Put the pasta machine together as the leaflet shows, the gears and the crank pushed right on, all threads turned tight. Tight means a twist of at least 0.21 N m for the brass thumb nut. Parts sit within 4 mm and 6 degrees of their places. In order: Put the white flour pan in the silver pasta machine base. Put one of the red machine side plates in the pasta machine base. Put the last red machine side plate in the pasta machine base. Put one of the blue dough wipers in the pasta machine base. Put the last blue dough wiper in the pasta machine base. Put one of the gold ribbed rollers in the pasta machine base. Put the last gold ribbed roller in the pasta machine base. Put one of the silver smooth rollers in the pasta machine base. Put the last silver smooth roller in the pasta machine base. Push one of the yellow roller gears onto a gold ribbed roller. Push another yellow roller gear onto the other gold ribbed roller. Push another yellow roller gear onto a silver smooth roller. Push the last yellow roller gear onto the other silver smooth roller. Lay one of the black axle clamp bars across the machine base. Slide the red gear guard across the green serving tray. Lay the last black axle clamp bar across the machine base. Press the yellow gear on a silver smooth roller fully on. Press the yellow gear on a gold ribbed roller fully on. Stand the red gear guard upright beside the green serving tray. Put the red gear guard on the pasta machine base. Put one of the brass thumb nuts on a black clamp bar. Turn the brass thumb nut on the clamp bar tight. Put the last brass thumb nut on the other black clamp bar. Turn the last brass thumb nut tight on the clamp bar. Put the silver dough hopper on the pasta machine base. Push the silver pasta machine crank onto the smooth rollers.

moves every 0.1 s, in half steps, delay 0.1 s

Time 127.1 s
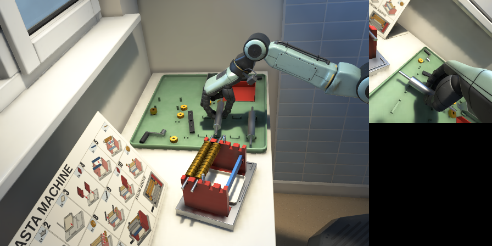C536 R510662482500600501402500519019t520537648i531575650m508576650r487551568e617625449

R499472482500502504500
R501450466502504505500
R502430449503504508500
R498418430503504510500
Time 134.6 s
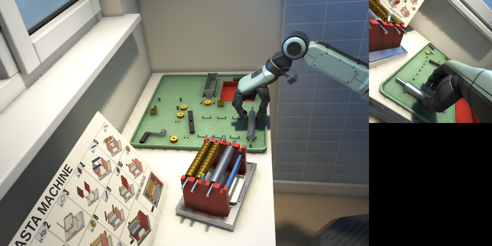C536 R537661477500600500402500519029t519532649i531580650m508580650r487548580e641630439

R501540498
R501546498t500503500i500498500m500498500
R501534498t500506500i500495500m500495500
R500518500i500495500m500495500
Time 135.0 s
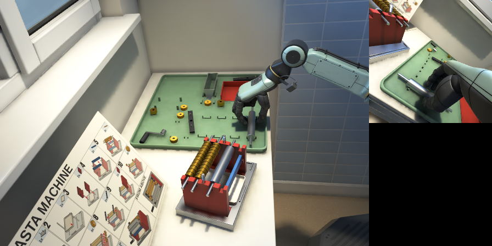C536 R537669477500600500402500519028t519532649i531579650m508580650r487548580e642630438

R500508500t500506500i500497500m500495500
Rt501505498i499497499m500498499
Rt501514496i499493498m499495498r500500497
Rt502523492i498489496m499491495r500500496
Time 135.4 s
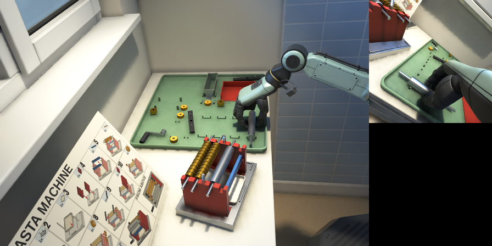C536 R537671477500600501402500519021t519536649i531576650m508576650r487548580e643630438

Rt503525491i498488496m499490495
Rm500489496r500500496
R500494500t503524492
R500486500r500500497
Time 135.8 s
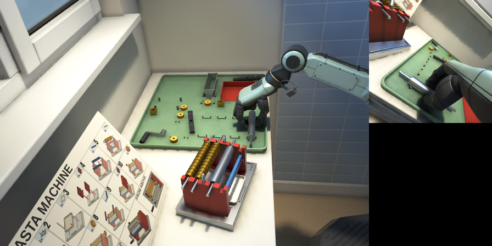C536 R537672477500600500402500519019t519538648i531575650m508576649r487548575e643630438

R499468502r500501497
R499450502
R500450500r500501497
R500464500
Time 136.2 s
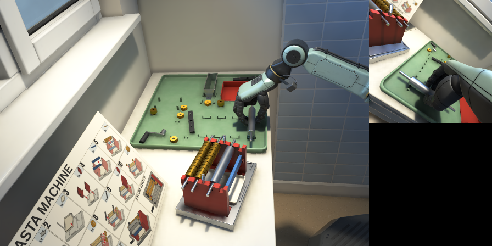C536 R537666477500600501402500519019t519538648i531575650m509576650r487549571e642630439

R500480500m499489495r500501497
hold
hold
Rr500501499
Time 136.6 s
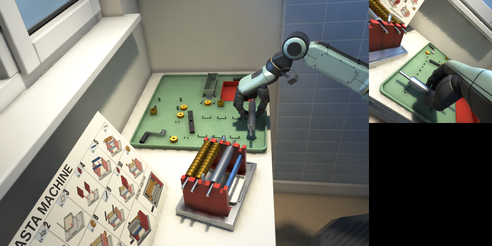C536 R537662477500600501402500519019t519538648i531575650m508576650r487550568e641630439

R499494497
R496486490500500504500
R494476478501502507500
R490456455504504512500
R484438433506506518500
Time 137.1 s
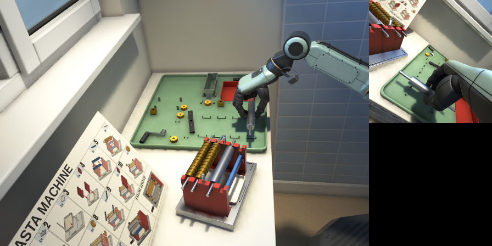C536 R536659474498600501402497520019t519538648i531575650m508576650r487551567e642630439

R479428420508506523500
R477426415509506525500
R477438415507508525500
R478452415505508524500
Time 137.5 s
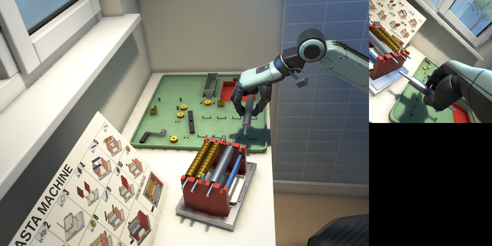C536 R531645458482598508405480524019t519538648i531575650m508576650r487551567e648630436

R480464418505506524500
R479474420507506525500
R477484419508506523500
R477490419508506523500
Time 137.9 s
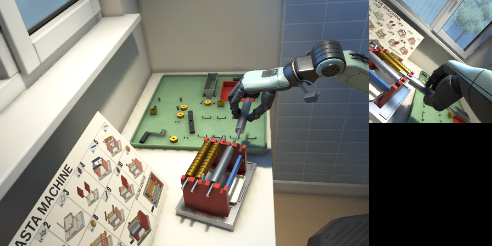C536 R525636440465592515412462528019t519537648i531575650m508575650r487551567e651630438

R477496415507506525500
R476500412506508526500
R473508407506508526500
R473518402508508527500
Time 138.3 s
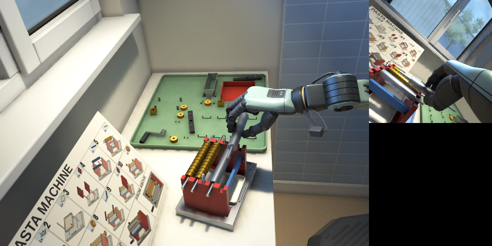C536 R519635421449583523422445530019t519537648i531575650m508575649r487551567e648630438

R477526419507506525500
R483528446504504517500
R494522474501502509500
R500512494
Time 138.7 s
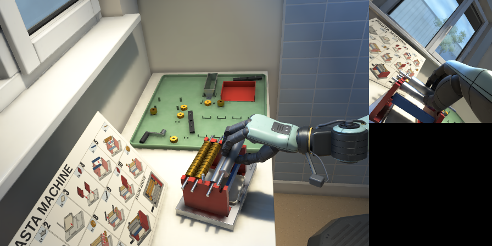C536 R513641404437572530435430530019t519537648i531575650m508575649r487551567e640630433

R502504501
R502500501
hold
R500498500
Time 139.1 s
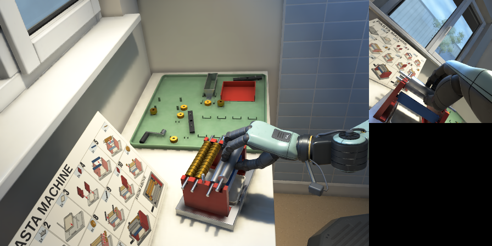C536 R513643403436571530436430530019t519537648i531575650m508575649r487551567e639630433

R502498501
hold
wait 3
R500498500502500501500
R501498498
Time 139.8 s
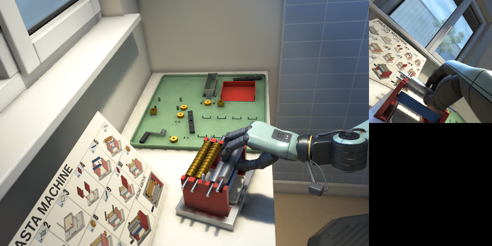C536 R513643403436571530436430530019t519537648i531575650m508575649r487551567e639630433

R501500498503498499500
R501502498
R500506500
R500506500
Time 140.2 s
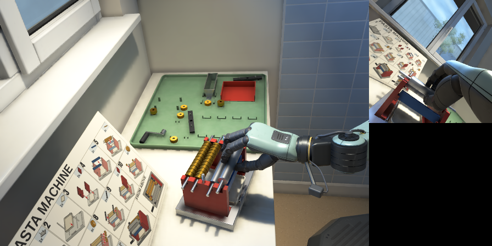C536 R513644402436571530435429528019t519537648i531575650m508575649r487551567e639630433

R502506501
R503508499t501524492
R503508499
R502506501
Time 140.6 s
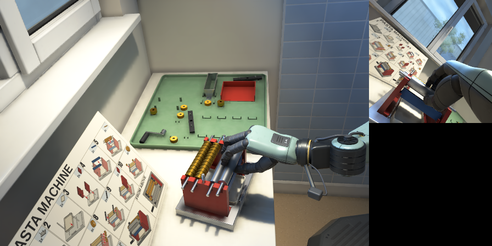C536 R513647402436571530435429528019t519537648i531575650m508575649r487551567e639630433

R502506501
R502508501
R500510500
R500496500
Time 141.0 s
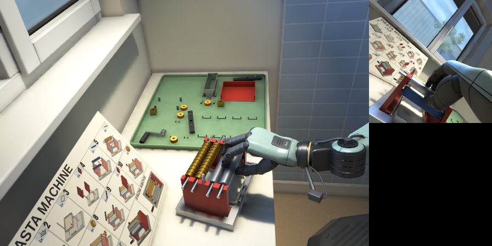C536 R513648402436570530436429528019t519537648i531575650m508575649r487551567e639630433

hold
hold
hold
hold
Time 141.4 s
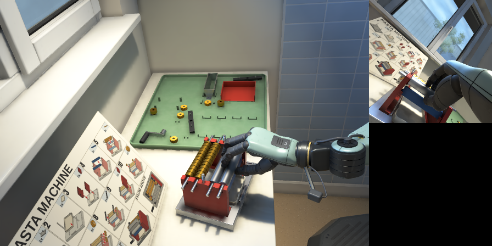C536 R513647402436571530435429528019t519537648i530575650m508575649r487551567e639630433

hold
hold
hold
R500500500t502517495i499492498m499493497
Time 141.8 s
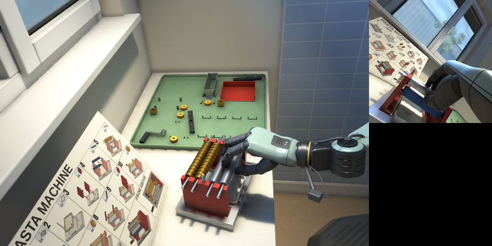C536 R513647402436571530435429528019t519537648i531575650m508575649r487551567e639630433

Rt500505499i500498499m500498499
R502500501t500499500i500501500m500501500
R503500499
R505498498t500501499i500502500m500502500
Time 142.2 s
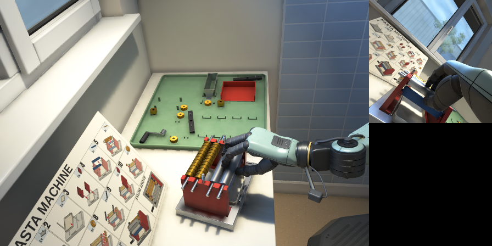C536 R513648402436571530435429528022t518534649i531575649m508575649r487551567e639630433

R510498497i500502500m500502500
R515496495t500499499i500502500m500502500
R518492492t500498500r500499503
R522482489i500501500m500501500r500499506
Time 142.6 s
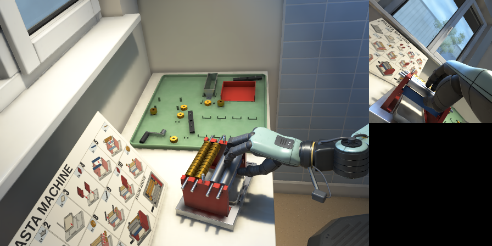C536 R515647402436571530435429528023t519535648i531577650m508577649r487551567e640630433

R525476486i500501500m500501500r500499507
R522478489t501500500r500499507
R516484493r500499506
R508492497r500499505
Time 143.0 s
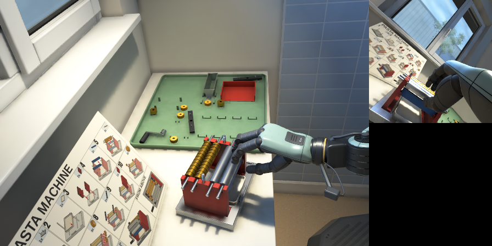C536 R520643399436571530435429528026t519533648i531579650m508579649r487550575e642630434

Rr500499503
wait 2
Rt500498501i500503501
Rt500489502i499514503m499492495
Rt500473503i495530503m498475472
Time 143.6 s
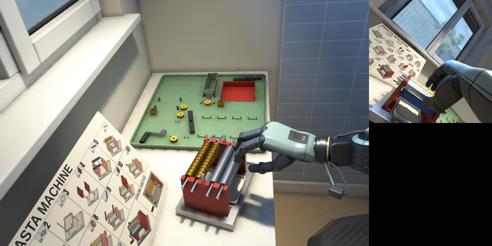C536 R521642399436571530435429528028t519532649i531581650m508579649r487548580e642630435

Rt501464500i491538499m499474453
Rt501466497i492530496m500484452
Rt500478496i494517495m501497473
Rm501501487
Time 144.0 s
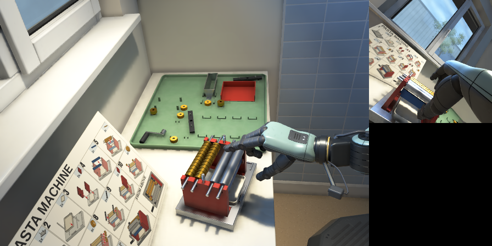C536 R521642399436571530435429528068t520498650i523619651m507551604r487548580e642630435

Ri498503499m501501495
Rm501500496
Rm500500498
R501498503t500506501i500497501
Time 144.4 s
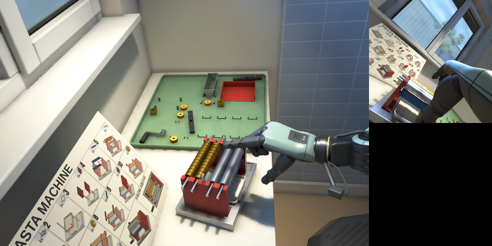C536 R521642399436571530435429528081t519487647i520623649m508552590r487548580e642630435

R503494514496504498500t500510501i500493501
R506490528493508497500t500512501i500490501
R510482556490514494500t500511500i500490500
R512474583487522490500t500511500i500490500
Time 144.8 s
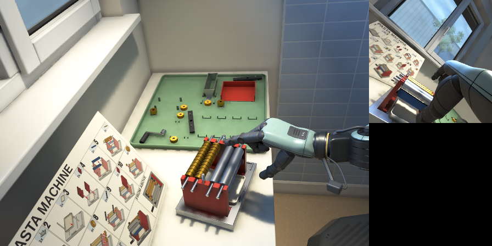C536 R522640402438572530435431532068t519497649i520616650m508552589r487548580e643630435

R512476602483528489500t500511500i500490500
R511484615482530486500t500511500i500489500
R505500619480532485500t500511500i500489500
R499514618482532486500t500511500i500489500
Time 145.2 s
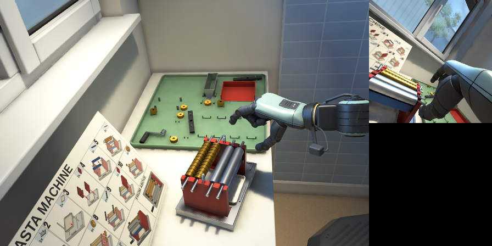C536 R525636423451581531437442552048t519510649i520603650m508552589r487548580e645630437

R494522619482532486500t500510500i500489500
R487526620481530488500t500509500i500489500
R483526621483530489500t500509500i500489500
R479528619484530487500t500509500i500494500
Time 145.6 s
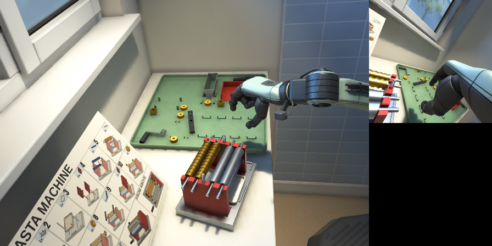C536 R524641450466590527447459574029t519523649i520589650m508552589r487548580e641630436

R472526620484530487500t500502500i500494500
R468526619484528487500t500503500
R464526619483528489500i500496499
R462526619485528489500t501510498i502489497m500500498r500500498
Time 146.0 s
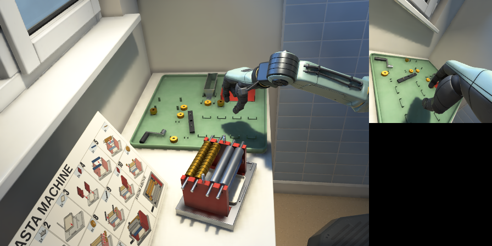C536 R519647476481596519461475589019t519529649i520581650m508552589r487548580e627628438

R458524619486526488500t500502500i500500499m500500501r499500500
R455524615486526488500t500503500i500498500m500500501r499500500
R455522605487524490500t500497501i499506502r500500501
R457520595488522493500
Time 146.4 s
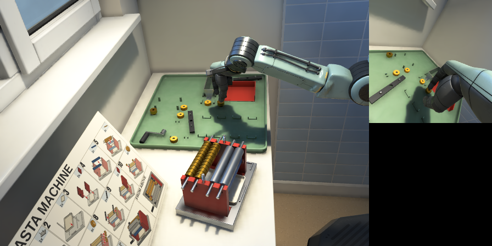C536 R510653501493599509478490597012t520534648i521577649m508552590r486548579e606622447

R465522579490518494500
R472526562493512495500
R481526542497508497500
R490520520
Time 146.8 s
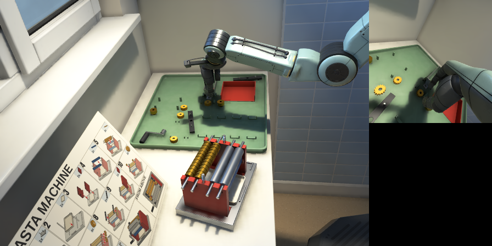C536 R502660519500600500492500600015t520532649i521580650m508552590r487548580e589610459

R496512505500502500500
hold
hold
hold
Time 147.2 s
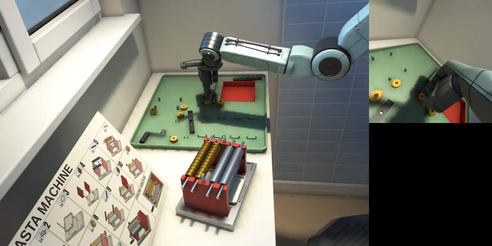C536 R502662521501600500494500600015t520532649i521580650m508552590r487548580e588609459

hold
R500514500
R500528500
R503542499
R503546499501500503500t500503500i500497500
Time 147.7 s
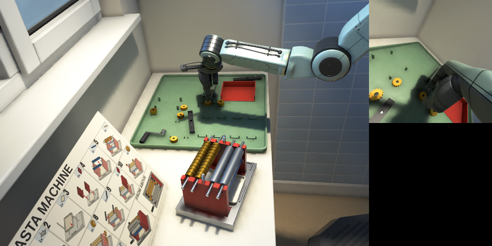C536 R502665521501600500493500600015t520532649i521580650m508552590r487548580e588609459

R501538498t500506500i501494500
R500520500i501493500
R500508500t500505500i501493500
Rt500503499i500495499
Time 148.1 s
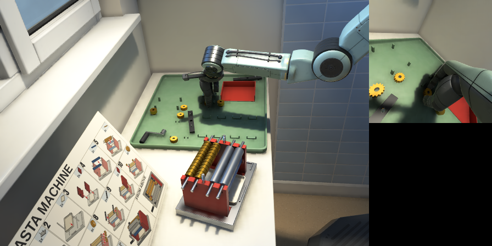C536 R502672521500600501493499600010t520536649i521576651m508552590r487548580e588610459

Rt501510497i501490497m500500497r500500497
Rt501516495i502484494m500499496r500500496
Rt502517495i503483494
Rt501518495i503482494m500500496r500500497
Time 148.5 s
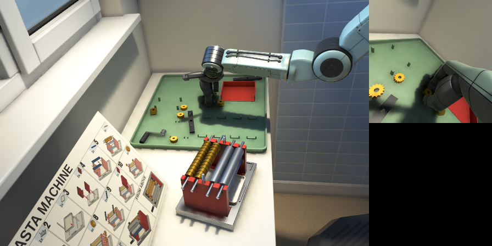C536 R502672521499600501493499600008t520537649i521575650m508552587r487548577e589610459

R501500498m500500496r500500497
R501492498m500500496r500500497
R501472498m500500496r500501497
R500456500m500500496r500501497
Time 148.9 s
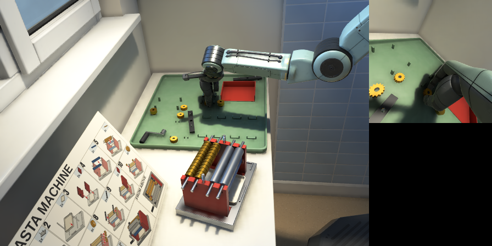C536 R502672521499600501493499600007t519537649i521574650m508552583r487548573e589610459

R502458501
R502470501t503517495m500500497r500501497
R500486500
Rm500501498r500501498
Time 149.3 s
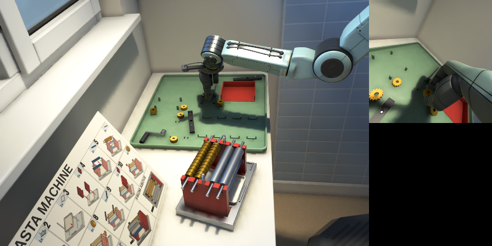C536 R502664521499600501493499600007t519537649i521574650m508552579r487550570e589610459

hold
Rm500502498r500501499
hold
R501498492495500502500
R501496481490500504500
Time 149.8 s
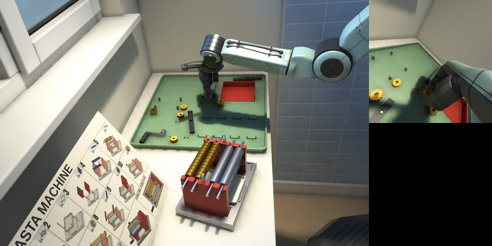C536 R502663520499600500493500600008t520537649i521574650m508554576r486551568e589610459

R504492465479500509500
R507490451468500515500
R508488438460500518500
R509488430455500520500
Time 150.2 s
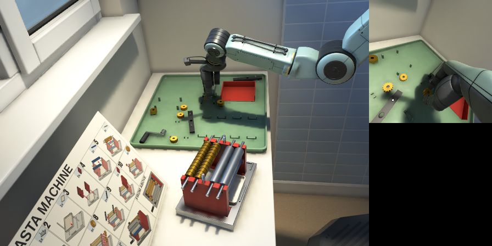C536 R502662512492599485493514599008t520537649i521574650m508554575r486551568e592613459

R508488428452500521500
R507490425453500520500
R507490425453500520500
R507490425452500521500
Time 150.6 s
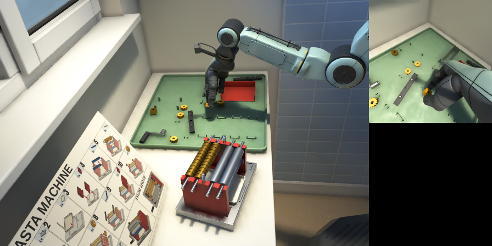C536 R504659495478586454489545589008t520537649i521574650m508554575r486551568e600617459

R510490424452500521500
R508490423454500522500
R508492423452500521500
R508492423452500521500
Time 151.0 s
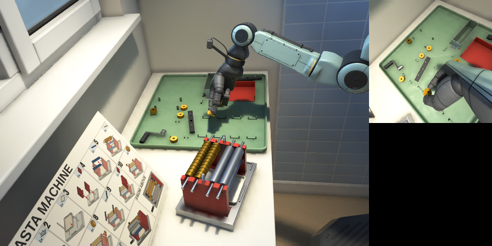C536 R505656477466561428480570569008t520537649i521574650m508554575r486551568e608621457

R506494422452500521500
R506494422452500521500
R505494424457500521500
R503494430462500519500
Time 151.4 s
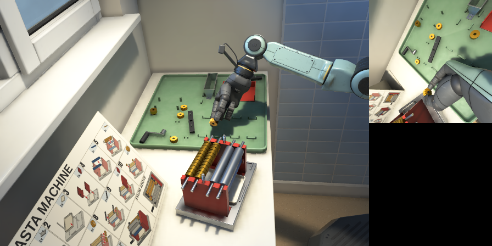C536 R506653459459526413467585541008t520537649i521574650m508554575r486551568e617625453

R499496439471500514500
R494500452480500507500
R493500469490500504500
R495500485
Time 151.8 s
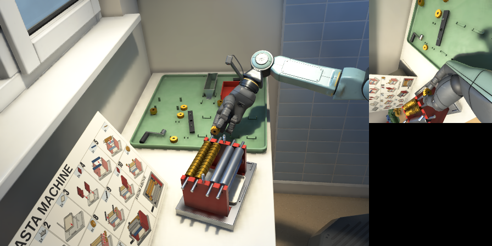C536 R505651445458502409458588522008t520537649i521574650m508554575r486551568e622627449

R499500493
hold
hold
hold
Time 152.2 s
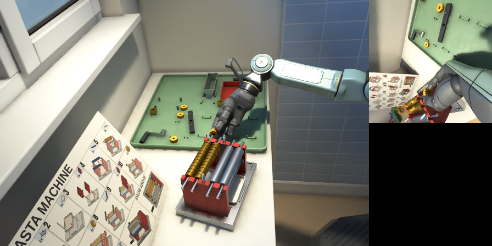C536 R505651443457500409457588520008t520537649i521574650m508554575r486551568e623627448

hold
hold
R500500500
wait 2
R498500499
R499502497
R498502495
R497500492
R496500490
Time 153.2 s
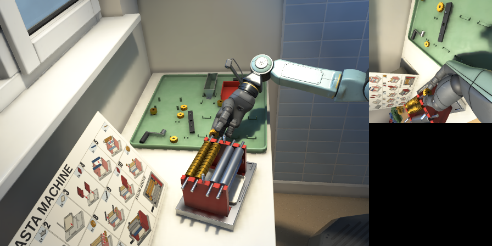C536 R504651443458500409457588520008t520537649i521574650m508554575r486551568e622627448

R496500490
R495500491
R495500491
R495500491
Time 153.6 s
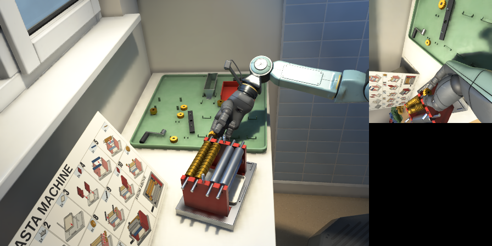C536 R503651440458501409457588520008t520537649i521574650m508554575r486551568e622627448

R496500490
R496500490
R496500490
R497500492
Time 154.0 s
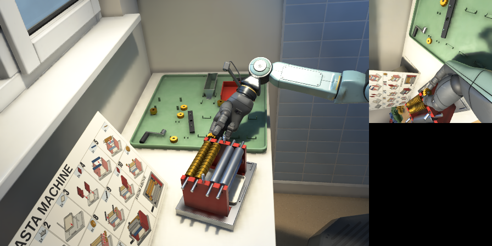C536 R502651438457501409457588520008t520537649i521574650m508554575r486551568e622627447

hold
hold
hold
R500500500501502498500
R499498497
